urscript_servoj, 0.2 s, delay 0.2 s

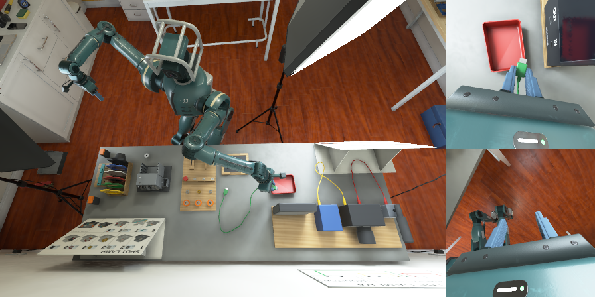R joints 4 123 13 106 127 -96 21, 340 -396 237, 0 0 -100, 0 -100 0, 60. L joints 116 8 96 107 -110 -48 -5, 213 658 97, -13 43 -90, 96 29 0, 20. Torso joints 252. Base. Camera 512 612 1143, -30 -25 -92, -56 83 -4
servoj([0.0730, 2.1521, 0.2338, 1.8484, 2.2151, -1.6776, 0.3611]) # right
rq_move(117) # right
servoj([2.0230, 0.1380, 1.6759, 1.8717, -1.9228, -0.8325, -0.0851]) # left
rq_move(209) # left
set_torso([0.252])
set_base([0.000, 0.000, 0.0000])

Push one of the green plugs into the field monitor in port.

servoj([0.0723, 2.1517, 0.2331, 1.8504, 2.2138, -1.6756, 0.3623]) # right
servoj([2.3007, 0.2938, 1.6780, 1.8361, -1.8736, -0.7586, -0.7857]) # left
rq_move(254) # left
set_torso([0.253])
set_base([0.000, 0.000, 0.0001])
